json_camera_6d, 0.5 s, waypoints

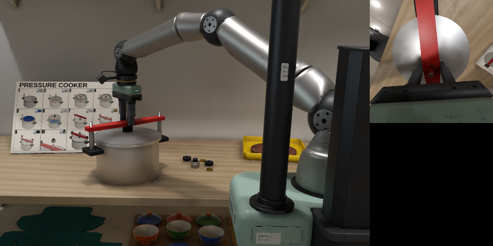R -191 -9 1346, -2 97 23, -63 -19 76, 41. Base. Camera 498, 2 -97 -23
{"arm": {"position": [-0.191, -0.009, 1.346], "rotation": [-0.780, 0.133, -0.612, -0.626, -0.193, 0.756], "gripper": 0.041}, "base": [0.000, 0.000, 0.000]}

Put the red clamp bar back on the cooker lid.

{"arm": {"position": [-0.191, -0.009, 1.346], "rotation": [-0.780, 0.133, -0.612, -0.626, -0.193, 0.755], "gripper": 0.058}, "base": [0.000, 0.000, 0.000]}
